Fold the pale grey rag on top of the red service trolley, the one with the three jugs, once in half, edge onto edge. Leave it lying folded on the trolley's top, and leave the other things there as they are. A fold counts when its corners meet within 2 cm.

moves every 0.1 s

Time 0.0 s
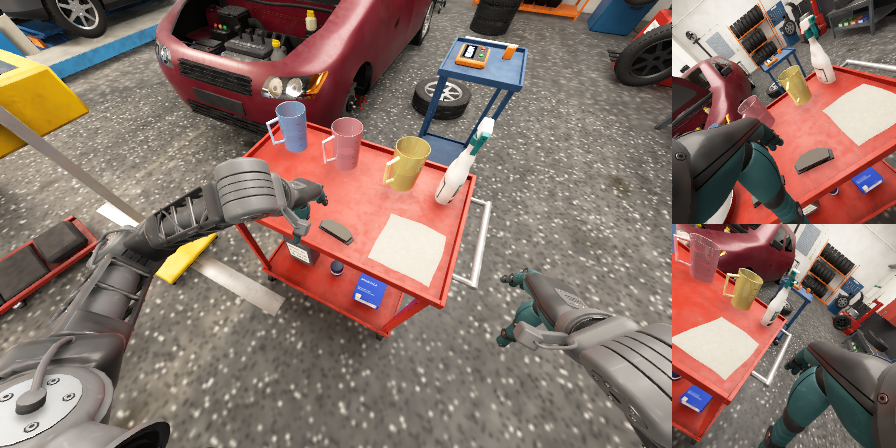C558 R578605271500600500544500590096t515488623i521606624m504606625r487607622e617602186 L486607320500600499455499411096t515512623i521394624m504394625r487393622e397605296

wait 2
Li501500500r500511501
Li502500500m501500500r500542494
Li502500500m502500500r502563467
Lr503550448
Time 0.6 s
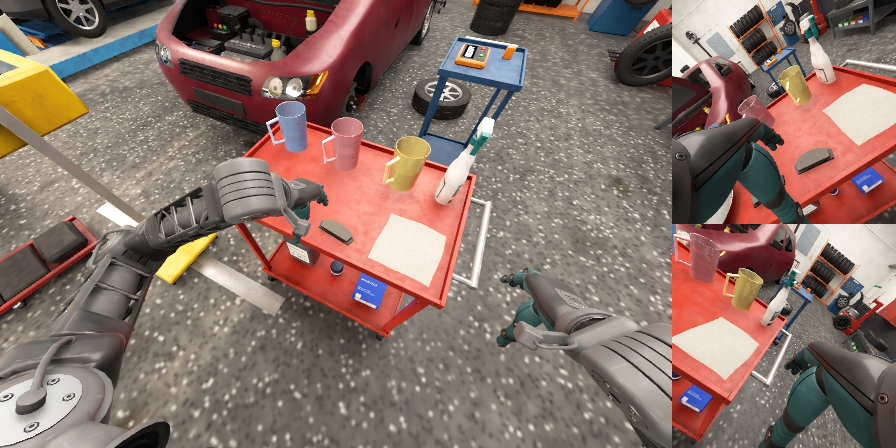C558 R578605271500600500544500590096t515488623i521606624m504606625r487607622e617602186 L486607320500600499455499411096t515512623i522395624m505394625r487423620e397605296

Lr503523456
Lr501504479
Lr500500492
hold
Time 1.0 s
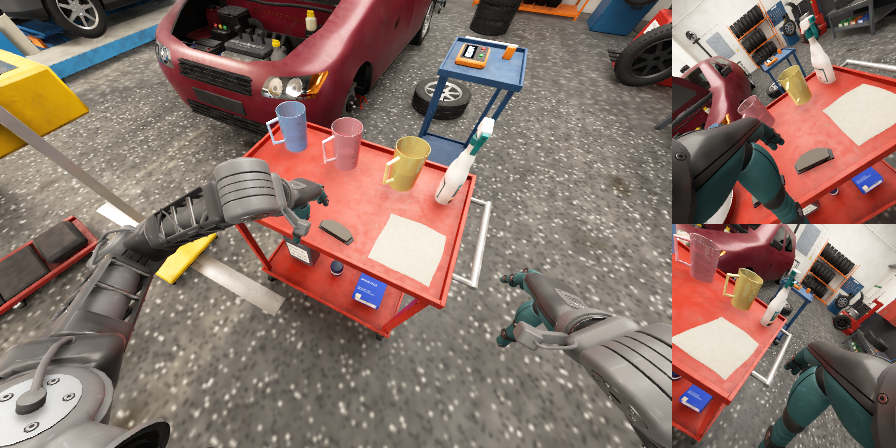C558 R578605271500600500544500590096t515488623i521606624m504606625r487607622e617602186 L486607320500600499455499411096t515512623i523394624m506394625r490461569e397605296

Lr500499497
Ri501500500r500489501
Ri502500500m501500500r500458494
Ri502500500m502500500r502437467
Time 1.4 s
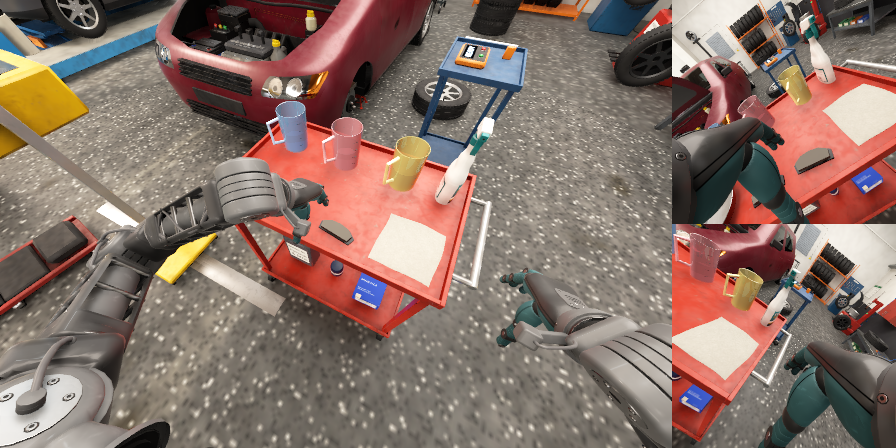C558 R578605271500600500544500590096t515488623i522605624m504606625r487599622e617602186 L486607320500600499455499411096t515512623i523394624m506394625r490460566e397605296

Rm502500500r503450448
Rr502478458
Rr501496479
Rr500499493
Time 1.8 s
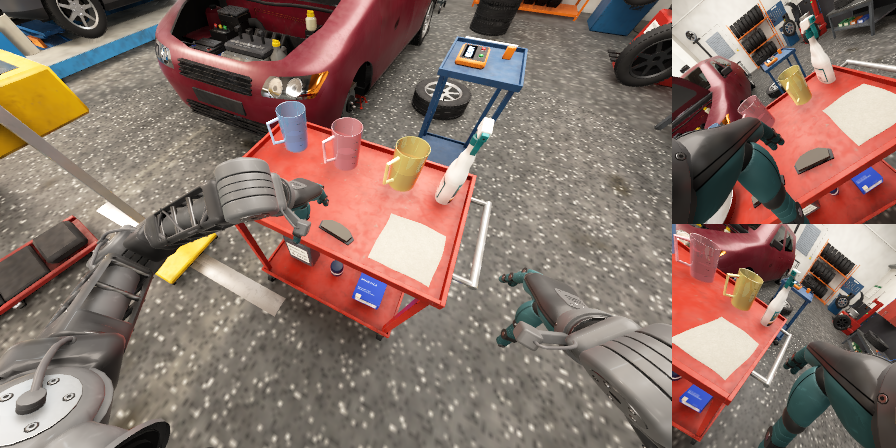C558 R578605271500600500544500590096t515488623i523606624m506606625r490540572e617602186 L486607320500600499455499411096t515512623i523394624m506394625r490460566e397605296

Rt500501500i500499500m500499500r500500495 Lt500499500i501501500m500501500
R498502507t500512501i500485501m500488500 L508502501t500488501i501515501m500512500
R496506518501500501500r500501498 L521505504500500498500i500515501
R493509530502501502500t500514501i501487500m500488500 L534507507499501497500t500486501i500513500m500512500
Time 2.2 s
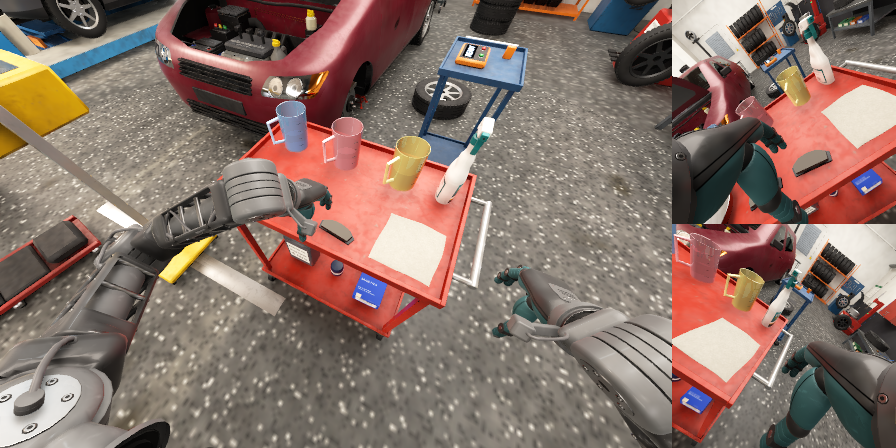C558 R577606274499600501544500590082t515497624i523593626m506597625r490540567e616603189 L490608321500600499455499411083t515503624i524407625m506403625r490460566e401606297

R492512537502501503500t500512500i501489500m500488500 L542509508499501497500t500489500i500512500m500512500
R491515539502501503500t500513500i500488500m500488500 L546512508499501497500t500488500i500512500m500512500
R491517538502501502500t500513500i500488500m500488500 L546514508499501496500t500488500i500512500m500512500
R490519537503501502500t500511500i500495500m500488500 L545516507499501496500t500489500i500505500m500511500
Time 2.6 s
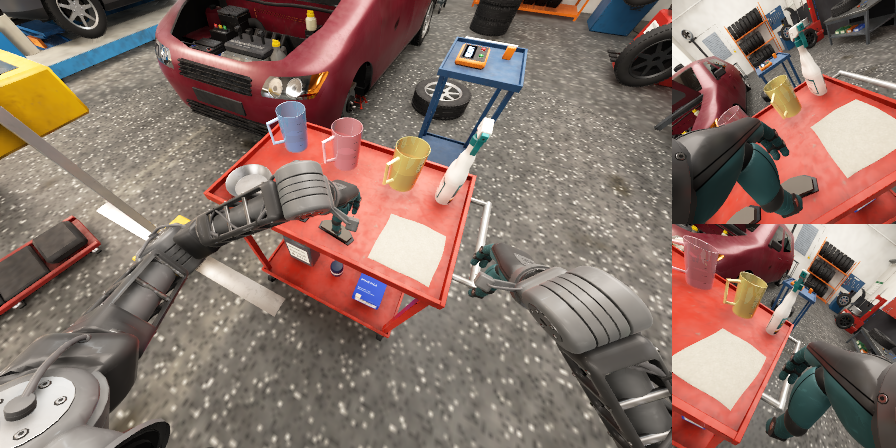C558 R574611288495600502546500589057t515510624i524581625m506584625r490540566e611608200 L507612324504600497454499411058t515490624i524420625m506416625r490460566e416610300

R490521536503501503500t500503500i500495500m500495500 L544519507500501496500t500497500i500504500m500505500
R492524534503501503500t500502500m500496500 L543521507500501496500t500498500m500505500
R493527532503501502500t500502500i500498500 L541524507499501496500t500501500i500501500m500501500
R493529528503501502500t501513498i499494499m500492498r500500498 L536526507499501496500t500491499i500504500m500505499r500500499
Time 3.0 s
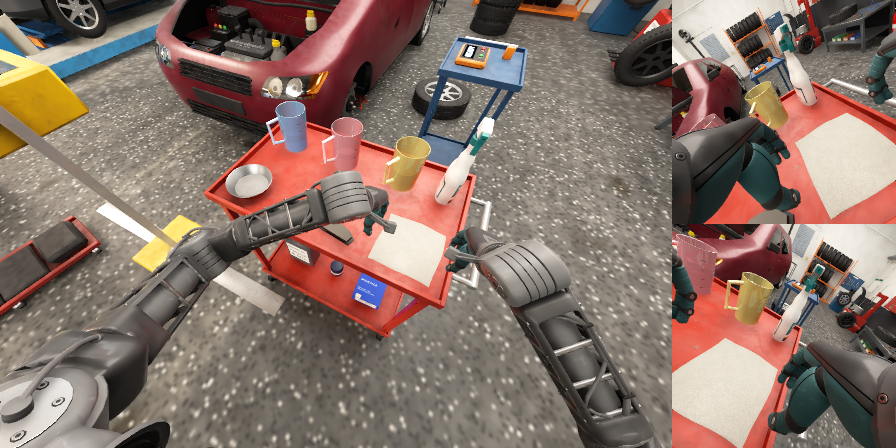C558 R570620304492599506547499588043t515517624i524574625m506576625r490540566e605612208 L525620327509600496453501412044t515484625i524425625m506424625r490460566e429614300

R494530522502501503500t500505499i500497499m500497499r500500499 L530528506500501496500t500499500i500501500m500501500r500501500
R496528515502501502500t500498500i500501500m500501500r500500501 L522527504500501497500t500490498i499505499m500505499r500500499
R498524509r500500501 L514525502500500497500t500501500i500499500m501499500r500500501
R499516505501500501500 L507518501500500498500i500498500
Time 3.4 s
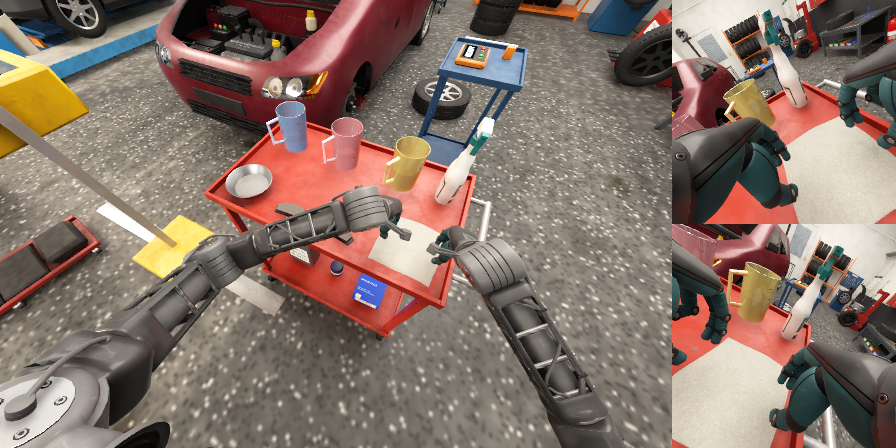C558 R568632312489599509548498588036t515522624i524573625m506573625r490540566e601616209 L537632329513599495451502413034t515477624i523429625m506428625r490460565e434618297

R499508502
L501501501
hold
hold
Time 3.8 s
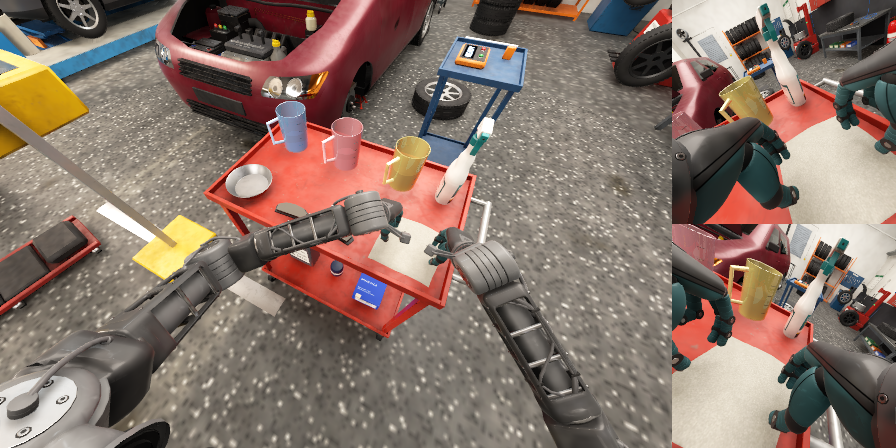C558 R567635313488599509548498588040t515519624i524574625m506574625r490540566e600617209 L538635329514599495452503413039t515480624i524426625m507426625r490460566e434619297

R500502500 L500504500
R500507502 L501511502499500500500
R501511503 L502516503
R501512504 L502517503
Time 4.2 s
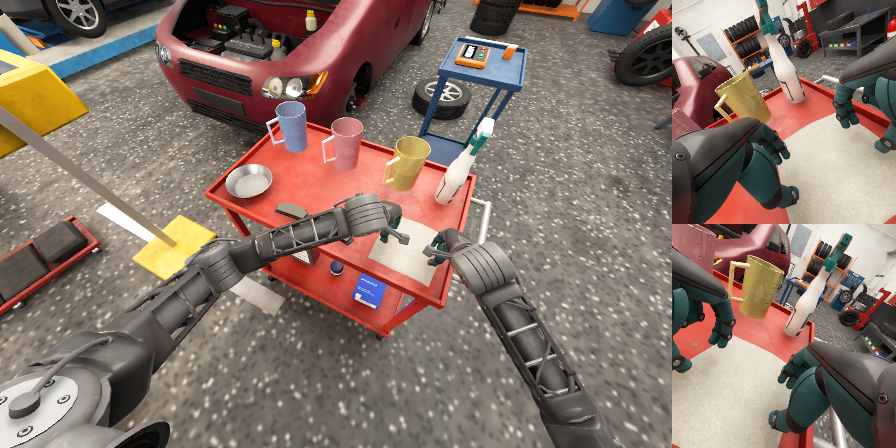C558 R567637314488599509548498588040t515519624i524574625m506574625r490540566e600618208 L539638330514599494452502413039t515480624i524426625m507426625r490460566e434620296

R500511503 L502515502
R499509501 L502511501
R499507500 L501508500
R500507501 L501507499
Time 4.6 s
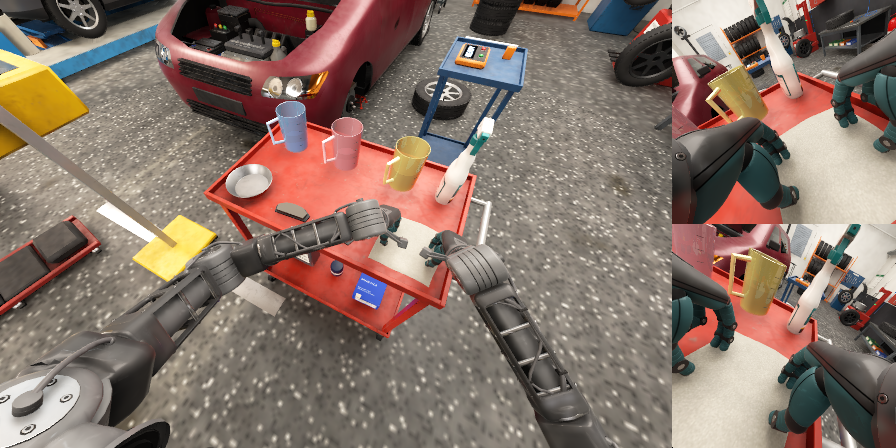C558 R567641315488599509548498588040t515519624i524574625m506574625r490540566e599619208 L539644331514599494452502413039t515480624i524426625m507426625r490460566e434621295

R500507501 L501507499
R499507501 L501506499
R499508500 L501508499
R499509499t500501500
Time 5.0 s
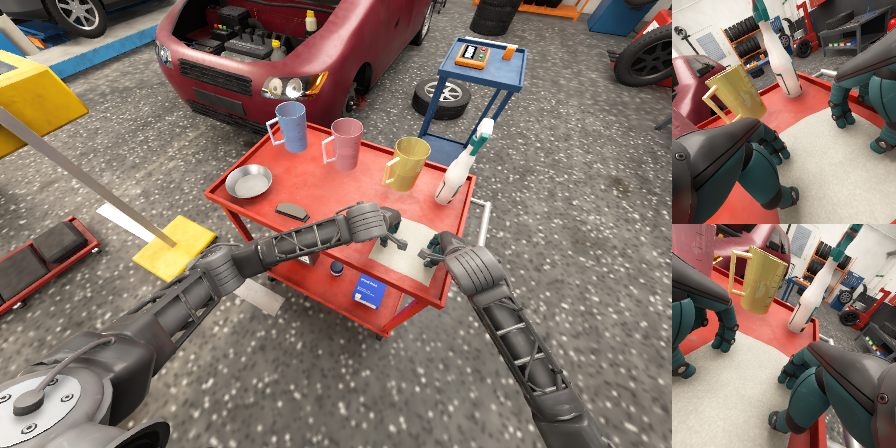C558 R566643317488599510548497588041t515518624i524574625m506573624r490540566e598620209 L539646332515599494452502412040t515481624i524426625m507426625r490460566e433622295

L499509498m499499501
Rm501502501 Lt500500501
hold
Lm500498501
R498509497t500506500i500498500m500499501r500500499 Lt501499501
Rt501511499i500495500m499497500r500500497
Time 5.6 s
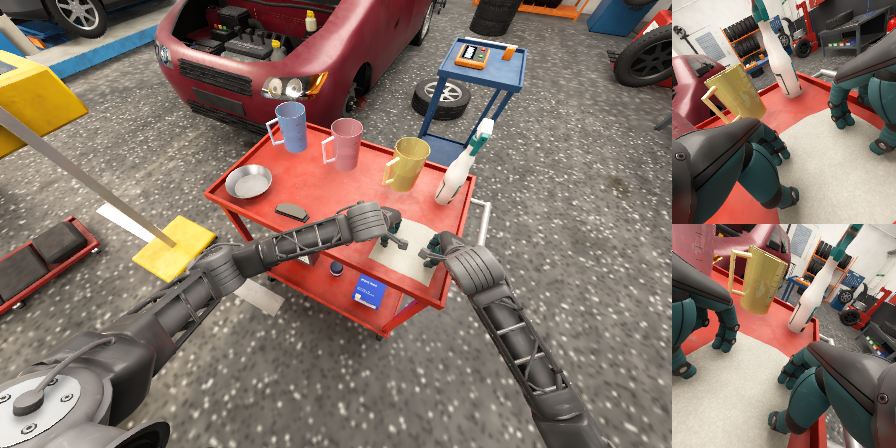C558 R567643316488599509548498588038t515519624i524573625m507572624r490540565e598620208 L540645331514599494451502413040t514481625i524426625m506427625r490460566e434622294

Rt501511499m499496500 Lm500497500
Rt500507499r500500497
R499509497t499502500i500498500m500498501r500500497 Lm500497501
Rt499500501i500499500m500499501
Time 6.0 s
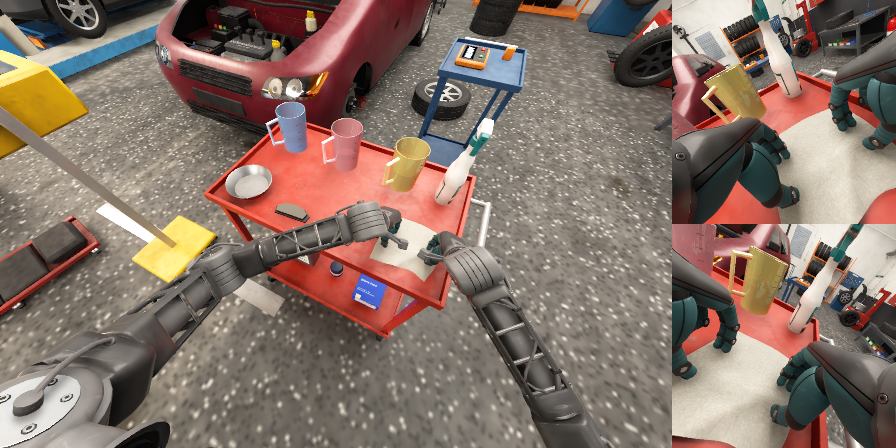C558 R567643316488599510548497588027t516527623i524569625m506569624r490540561e598620207 L540645331514599494451502413041t515481625i524426625m506424626r490460566e434622294

Rt499498501r500501498 Lt501499500m500501500
hold
Rr500500501 L499510498499500501500
hold
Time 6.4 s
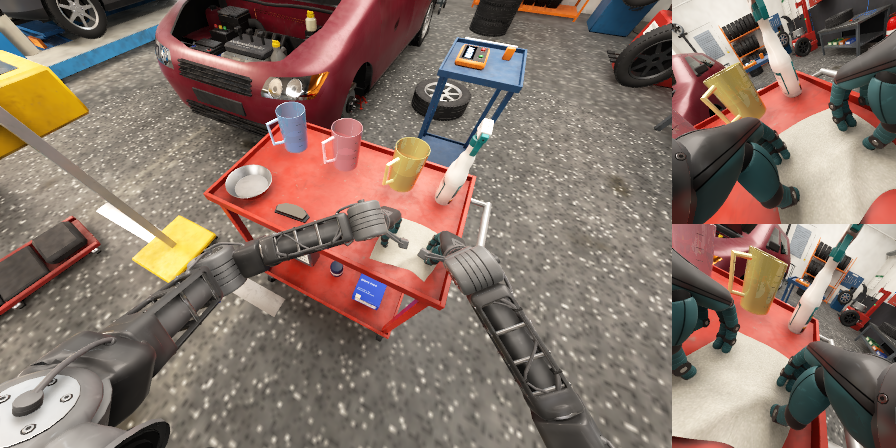C558 R567643316488599510548497587027t517526624i524568625m506569624r490541561e598620208 L540645331514599493451500413041t515481625i524426625m506426625r490460566e435622294

R498510496498500500500m500500501r500500502 L498509497
R498510496r500500502 Lt501498499
Rt499498500r500500502
L498509497
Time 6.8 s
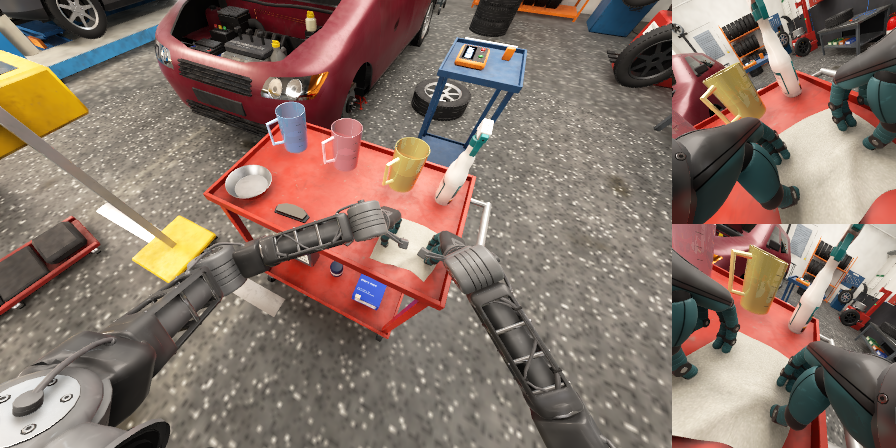C558 R567643316488599509548498588027t517526623i524568625m506568624r490541563e598620208 L540645331514599493451501413040t516480624i524426625m506426625r490460566e435622294

Rr500500501 L498509497t500499500
hold
Rt499498501r500500501 Lt499495500i500503500m500502500r500500498
Rt499499501 Lt500490499i500505500m500504500r500500497
R499510495t499509499i500495499m500496500 L497509497t501479495i499510498m500510498r500500497
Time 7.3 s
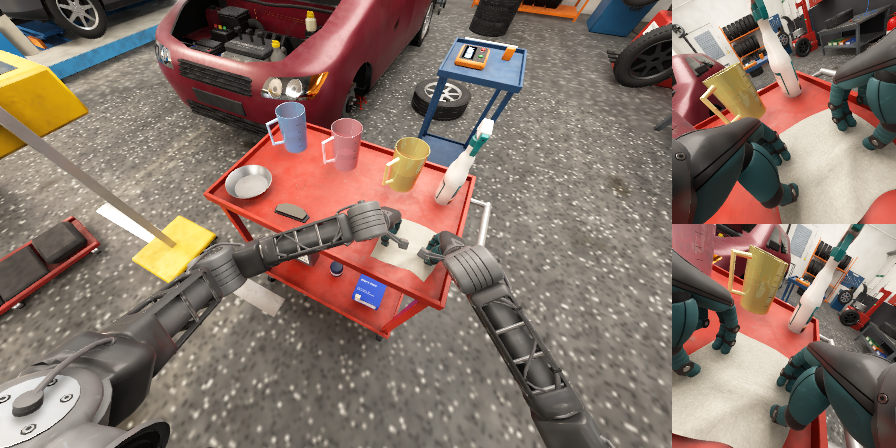C558 R567643316488599509548497588027t517526624i524568625m506568624r490541564e598620208 L540645331514599493451501413034t516477624i524428625m506427624r490460565e435622294

Rt501522494i499489497m500490498r500500498 L496510498t502468489i498516496m499516495r500500497
R500511495t502534486i498483494m499484494r500500497 Lt503469488i498517495m499516495r500500497
Rt502530486i498485495m499485495 L496508498t502479491i499514496m500511497r500500497
R501508496500500500500t501521490i498488496m499489497r500500497 L496508498t502485493i499512496m500509498r500500497
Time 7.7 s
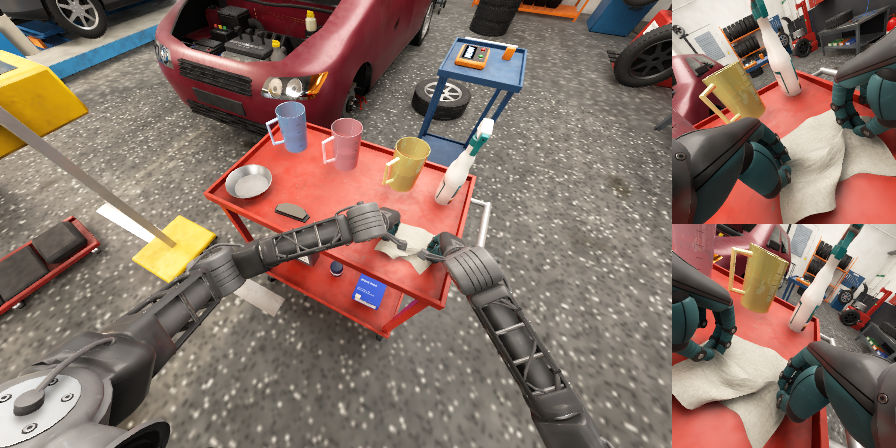C558 R567644316488599510548497588000t518545619i523559623m505555620r490541562e598620207 L540646331514599494451502413000t518453618i523440623m506442620r490460560e434622294

R501509496i498487496m500492498 L497509498t502484492i499514496m500509498r500499497
R500510496t502520490i498486496m500492498r500501497 L497510498500499501500t501483492i498515496m499510498
R500511495499501500500t502521489i498484495m500491497r500501497 Lt501482491m499510497r500499498
R500511495t502522488i498483494m500490496 L496511497t501480490i498516494m499511496r500499498
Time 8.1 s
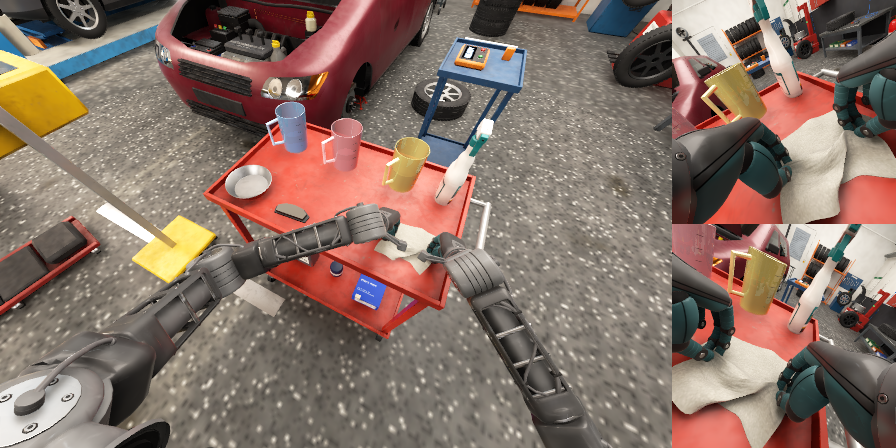C558 R566644317488599512548495588000t518544620i523558624m505553621r490542558e597621208 L539647333515599495452503412000t518454619i523441624m506444621r490458557e433623295

Rt502524488r500501498 L496512497499500501500t502479489i498517494m500511496
Ri497483493m500490496 Lr500499499
Rt501525487m499490496r500501499 Lt501478489
R498512496498500500500i495482493 L496511496i497517493m499511495
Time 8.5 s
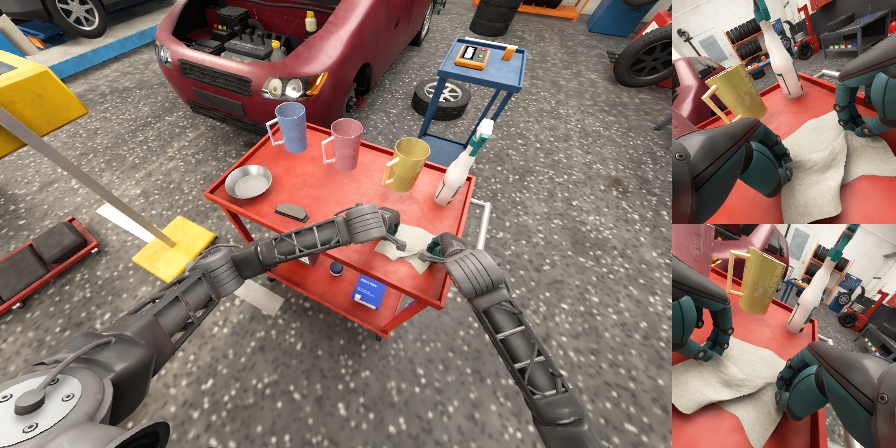C558 R567644317488599512548495587000t519544620i525558624m507552621r490543556e598621208 L539647333516599496452504412000t519454619i524441624m507445621r490457556e432623295

R498511495m498489495 Lt501477488
Rt501525487 Lt501477488i497518493m498512495
Rt502524488
Rt501523488i499482493m498491495 Lt501476487
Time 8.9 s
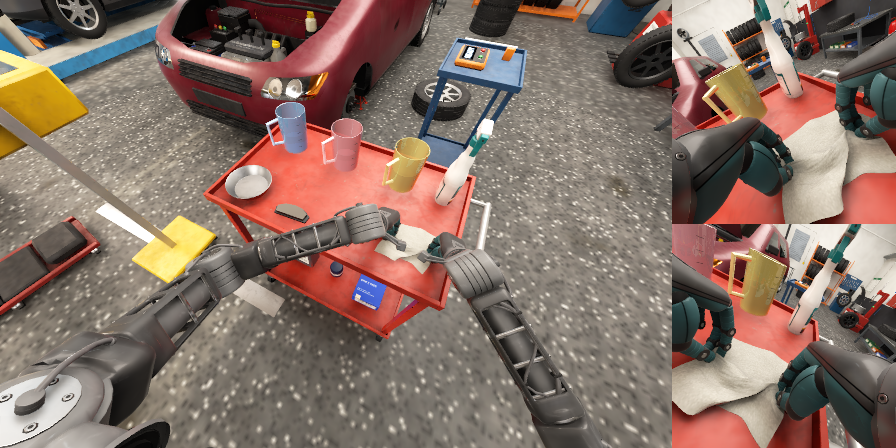C558 R569645315488599512549495587000t518544621i521558625m507552622r490543556e599622204 L542648330516599495451504413000t519454620i525441625m505446621r490457556e435624293

Rt501522489m498491496 Li495519492m500511495
Rt501521490i499483494
R499512495t500520491i497484494m500493497 Lt500476487
Rt499519492i497485495m501495498 Lt500477488i496519493
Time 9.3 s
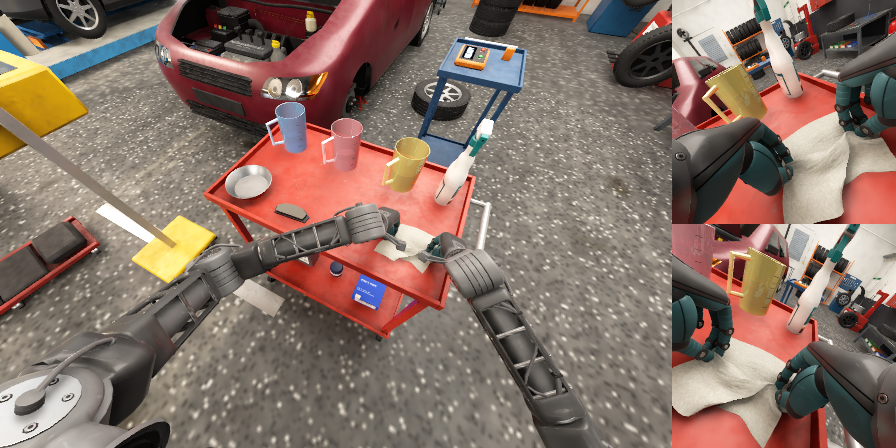C558 R568644316488599512548495587000t519545621i525558625m505545619r490543556e599621206 L540646331516599495452504413000t519454620i525441625m506447622r490457556e433623293

Rt499515493i496486495m501499500 Lm499510496
Rt499512496i497487496m500501502 Lt500478489i495518493
Rt498508497i497489496m500503502 Lt499479489m499509496
Rt498505499i498490498m500504503 Lt499481491i495516494m499508497
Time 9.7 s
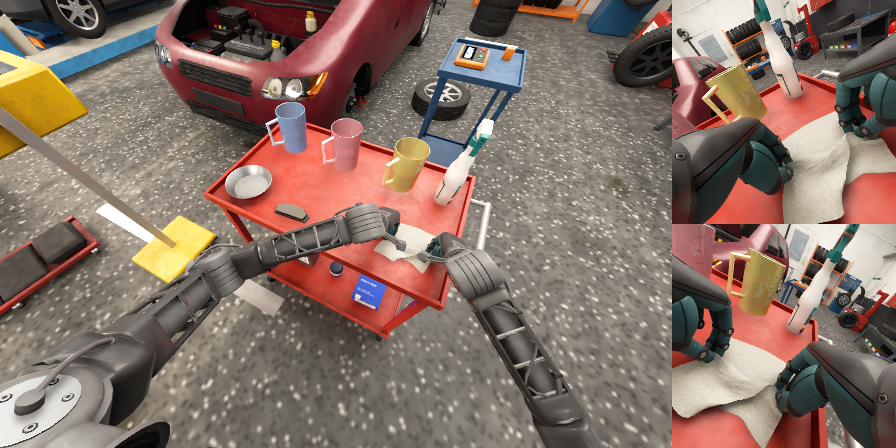C558 R566644318488598512548495588000t518546622i525558626m505547621r490543556e598621208 L539646333516599495452504412000t519454620i523441625m507448622r490457556e432623295

Rt498502500i498492498m501504503 Lt499483492
Rt498500500i498493498m501504503 Li498516494m499507497
Rt498499500m500504502 Lt499485493i498515494m499506497
Rt498499500i499494498r500499501 Lt499485494i497514495m499506498
Rt498498501r500499502 Li497514495
Rt498497501i499496499m501506503r500499503 Lt498487495i497513496m500504499
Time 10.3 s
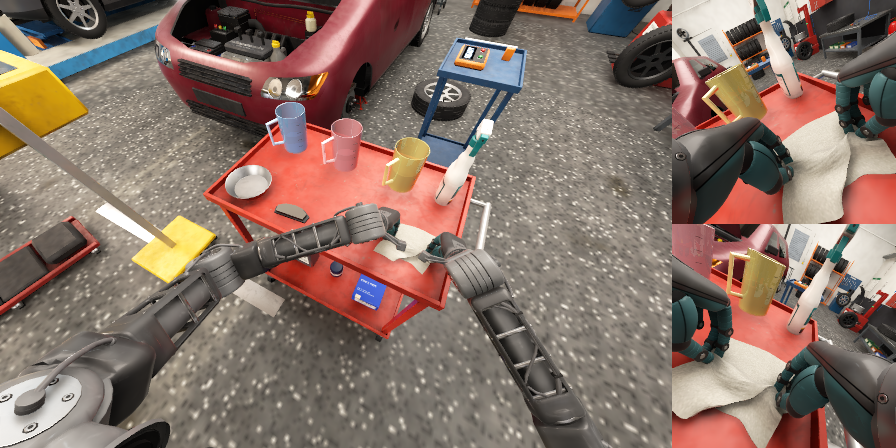C557 R565643318488599512549495587000t517543622i525557626m506548622r490542557e596620208 L538645333516599495451504413000t519455621i524441626m506448622r490457556e431622295

Rt498490502i499504500m501513504r500499504 L495513497t497501499i499503498m500495501r500501503
R499513494t498479502i499514500m501519503r500498506 Lt496519503i499490500m501482503r500503506
Rt498475502i499516500m500522503r500499507 L494513497t495527503i500486500m501478503r500502507
R500513494t498474502i499518499m500525503 Lt496528503i500481501m501476504r500501506
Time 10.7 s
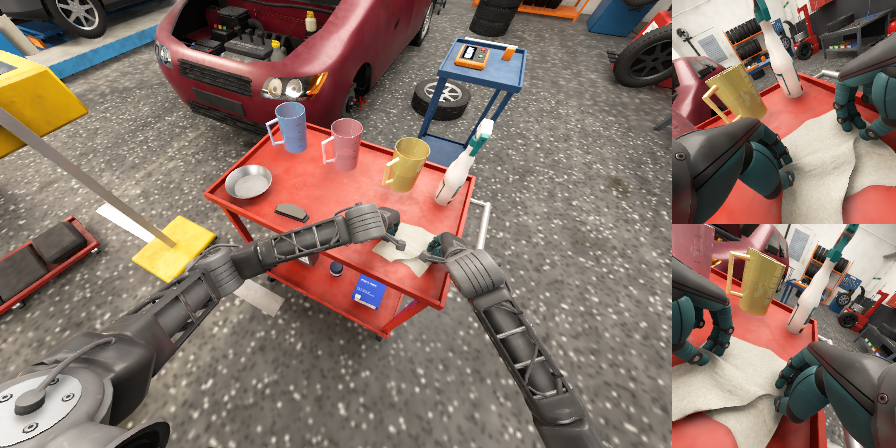C558 R568644316488599512548495587012t517537622i524567626m506560622r490540564e599621206 L540646331516599495452504413013t518463622i524434625m506437623r490460562e433622293

R500512494t498473502i499514499m500524503 L495512497t496528502i500485500m500480503r500500504
R499513493497500500500t498473502m500522502 L495513496498500502500t496525502i500494500m500485502
R498513493t497473501i500500501m500519502 L495514495498500502500t496522501i500501500m500489502
R498513493t497472502i500497501m500516503 L494513495498500502500t496520501r500500501
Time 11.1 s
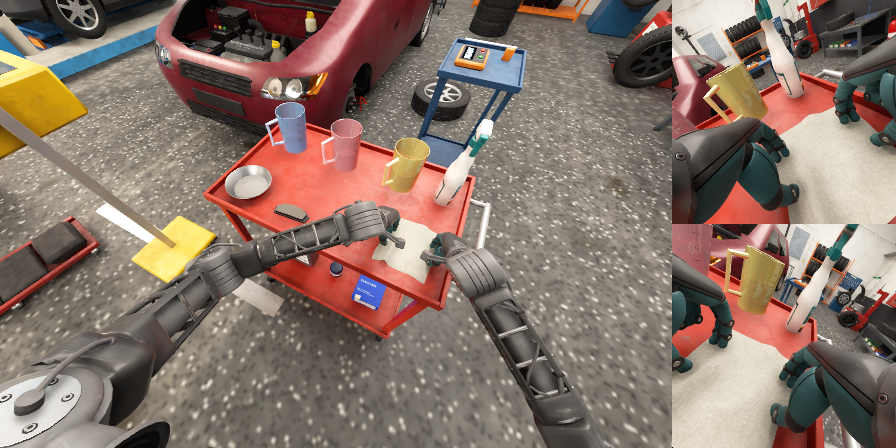C557 R566643317488599511549496587039t517525622i523580625m506578623r490541566e596620208 L537645334515599494451502413043t517479623i524421626m507422624r490460565e431622295

R498513492497500501500t497480502i500501500m500513502 L494512495t495519501
R497513492t498502501i500498499m500499501r500500499 L494511495t498506501m499497501
R497512492t500519497i500492498m500490499r500500497 Lt500493500i500504499m499502500r500500498
Rt501532491i499484497m499483497 Lt501485498i499507499m499506499r500500497
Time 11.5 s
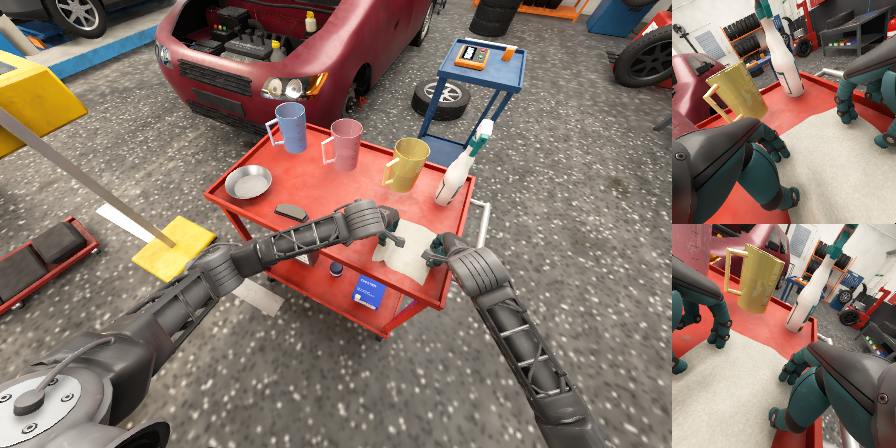C557 R566643317488599510549497587037t517525623i523576625m507579623r490541565e596619208 L537645334515599493451501413043t516481624i524424625m506421624r490460566e431621296

R498511494m499484497r500500497 L495510496t501484498i499507499m500508499r500500497
R498508496t500511497i499492499m499491500r500500497 Lt500489499r500500497
Rt499495504i500499502m500498503 Lt499498500i500502500m500502501r500500497
R499507496t499490505i501501502m500501503r500500497 Lt499503501r500500497
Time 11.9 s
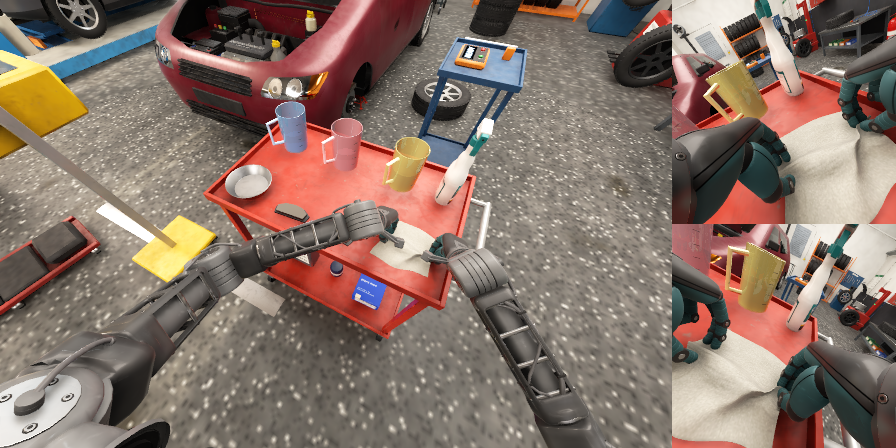C558 R569644315488599510548497587001t517548617i522564623m506565621r490541562e599620206 L539646332515599494451502413021t517466622i523431625m507429622r490460562e433622294

Rt498490505m500502503 Lt499505501m500500502r500500497
Rm500502503r500501497 Lt499506502r500499498
Rt499495502i501503501
Rt499494502r500501499 Lt499506502i501499501m499498502r500499501
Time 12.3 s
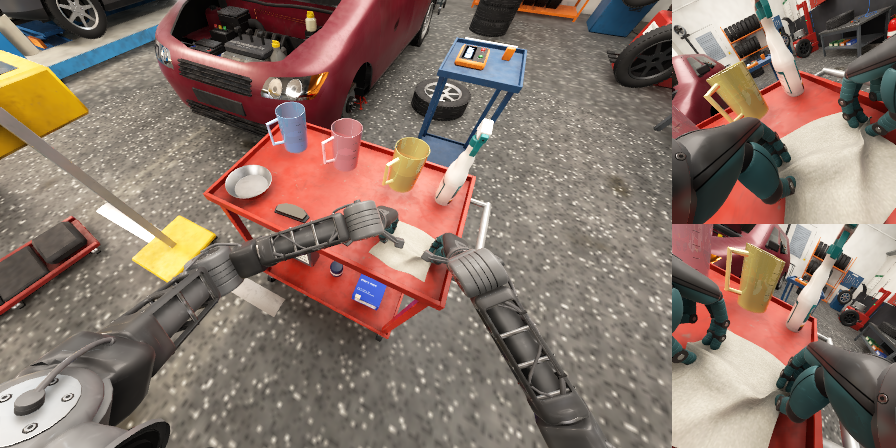C558 R569644315488599510548497587009t516540622i523565624m506563622r490542558e599620206 L539646332515599494452502413022t517468622i523431625m507430623r490459559e433622294

Rt499494502i500502501m500503503r500500501 Lr500500503
Rt499493502i500503501m500504503r500500502 Lt498506502
Rt499483503i500511501m500512503r500499504 Lt498514502i500492500m500491502r500500503
Rt499471503i501521501m500523503r500499505 Lt499524502i500483500m500483502r500501504
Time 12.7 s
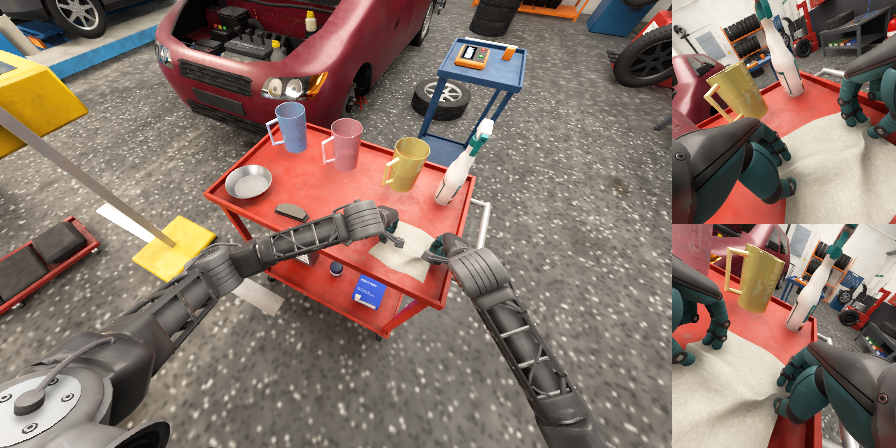C558 R569643315488599510548497587015t516536622i523568625m506565623r490541560e599620206 L539646332515599494451502413026t516470623i524429626m506429624r490459562e433622294

Rt499466502i500523500m500527502r500499506 Lt499528502i500480500m500480502r500501504
Rt498468500m500523501 Lt499526500m500482501
Rt498470498m500518500 Lt498525499m500485500
R496510494t497474497m500513500 Lt497523498m500488500
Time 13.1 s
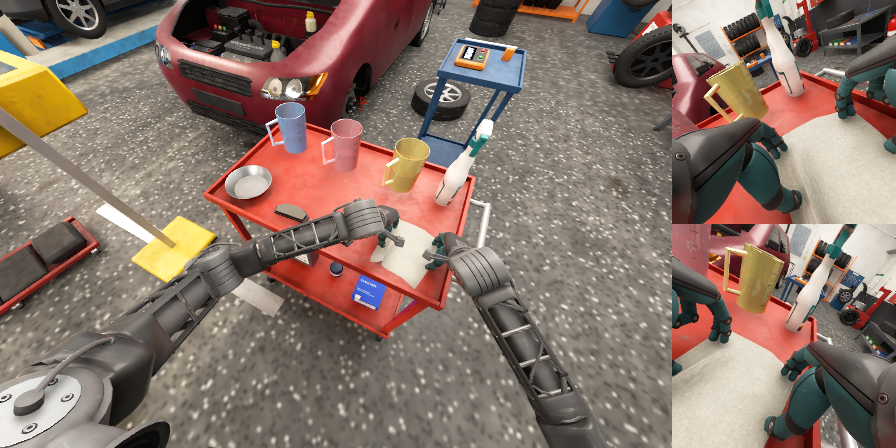C557 R567642317487599509549498587068t517507624i523591625m506590624r490540566e596619208 L536645334514599493451501413065t517490625i524409626m507412625r490460566e430621296

R496509494t497477497 Lt497524498m500487500
R497508495t498482498m500510501 Lt497517497m499492500
R498507495t498485498 L497509496t498511498i500499500m499494500
Rt499489498i500499500m500506501 L496508496t499496501i500502500m500501501
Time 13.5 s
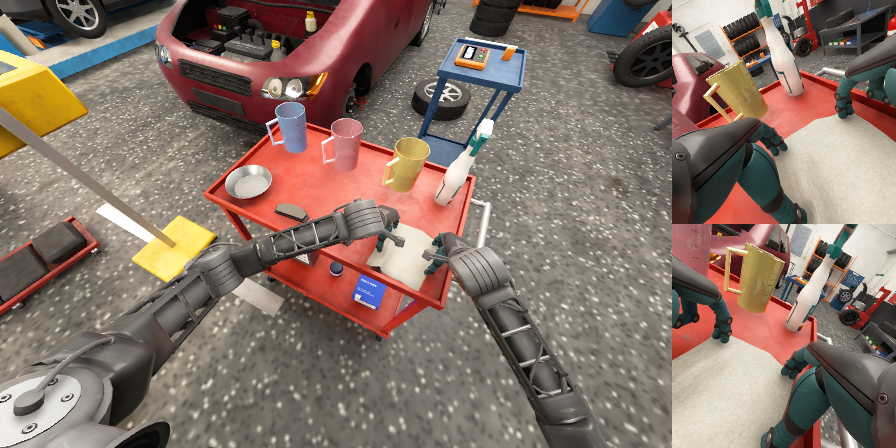C558 R569643315488599509549498587086t514492623i523591625m507595624r490540566e599620206 L539646332514599493452501413083t514506623i524408626m506407624r490460566e433622294

Rt500507501i500496500m500497501r500500499 L496507497t501483501i499505500m500506500r500500497
Rt501525503i500491501m499488501r500500497 Lt501471501i499510500m500513500
Rt502536501i499487500m499481499 Lt501465498i499513500m499517499r500500497
Rt502534499i499488500m499483499r500500497 L498506498t500475497r500500497
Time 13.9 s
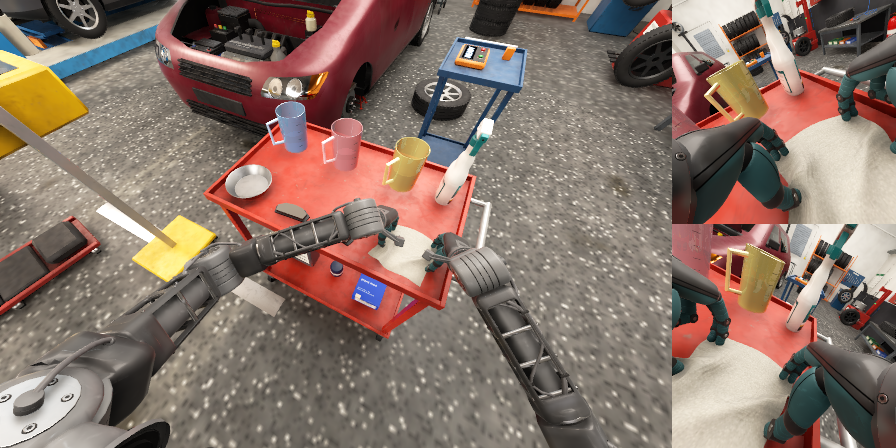C558 R569643315488599509548498587063t515506625i523582626m506585625r490540563e599620206 L538645332514599493452500413051t517484625i523418626m506418624r490460563e433622294

Rt501522498i500491499m500490499r500500497 Li500509499m500509499r500500497
R500506498t499511498i500491499m500491500 Lt499497499i500507499m500508500r500500497
Rt499502499i500493499m500492500r500500497 Lt499503501m500506501r500499497
Rt499498500m500495501 L498504499
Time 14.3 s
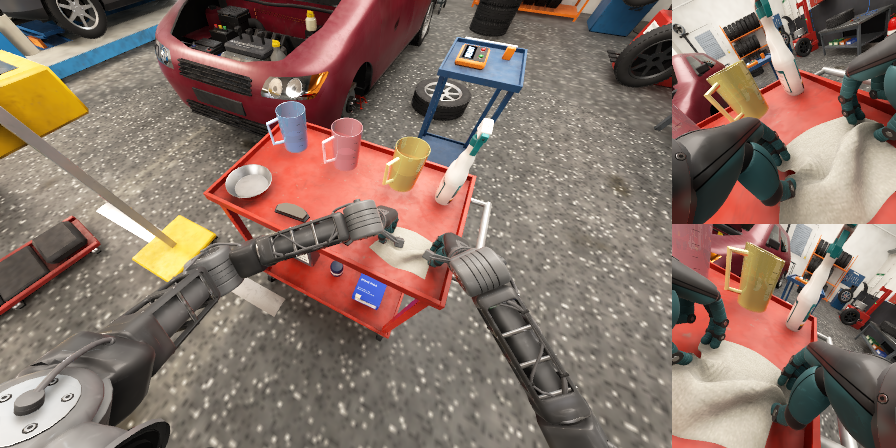C558 R569643315488599509548498587027t517528623i523569624m506571623r490540560e599620206 L538646332514599493452501413027t516471622i523429625m506429623r490459558e433622294

Rt499497501i501498500m500497501r500501497 Lt499504501i501501500r500499499
R498506498t499496501r500501499 L498505499499500501500t499504501m500501501r500499500
Rr500501500 L498505498t499504501r500499502
Rm500500501r500500502 Lt499504501r500500503
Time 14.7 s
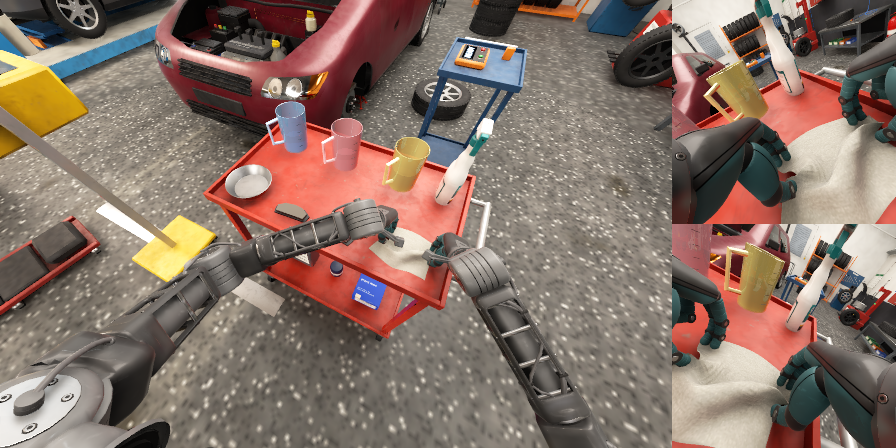C558 R569643315488599509549498587027t516527623i524568625m506568624r490542558e599620206 L538645332514599493451501413028t516473623i524429625m506430624r490458559e433622294

Rt499496501r500500503 Lm500500501r500501503
R498507497r500499503 Lr500501503
Rr500499503 Lt499504501
Rt499496501i500500501 Lr500500502
Rr500500502
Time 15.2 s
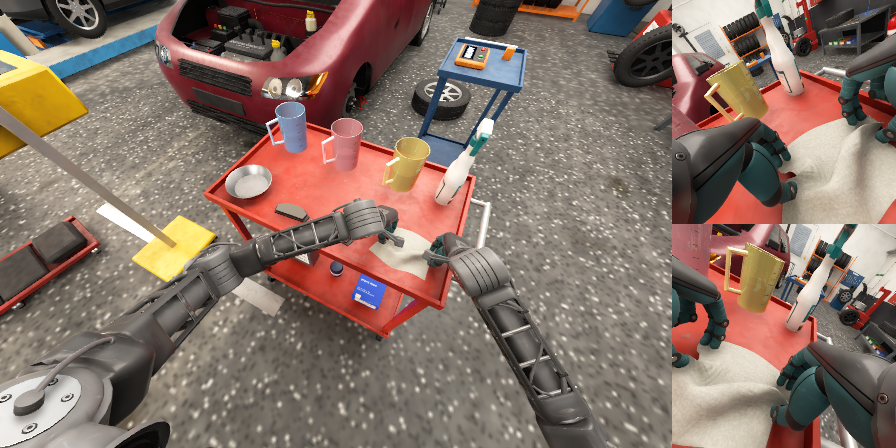C558 R569643315488599509549498587027t516526623i524568625m506568624r490540562e599620206 L538645332514599493452501413030t515474623i524429625m506431624r490459563e433622294

Lr500500502
R498504496 L498503498
R498498496i500501500m500502502r500500501 L498497497m500499501
R498491498i500502500m500503501r500500502 L498489497r500500501
R498483501i500503500r500500502 L501482499m500499501r500500502
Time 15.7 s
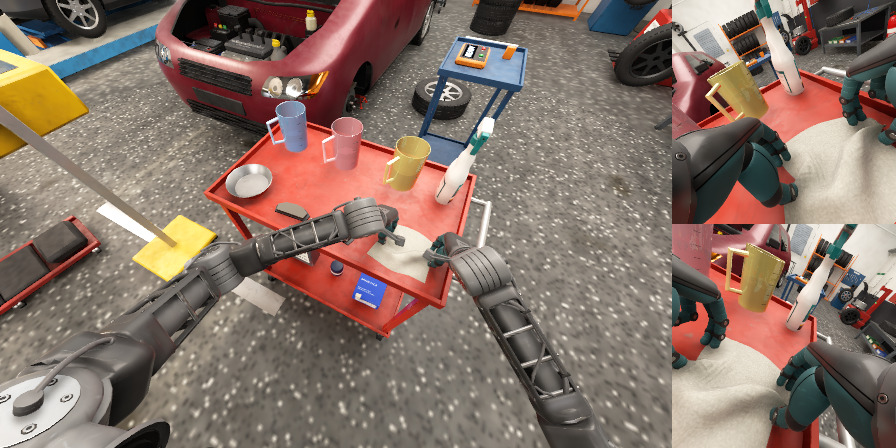C558 R569642314487599508549499587032t515523624i524569626m506570625r490540564e599619207 L538643331513599493452500413033t515477624i524429625m506430625r490459565e433621295

R498480504 L504480501
R499484506 L506484502501500500500
R499491506 L506490502502500500500
R499496504
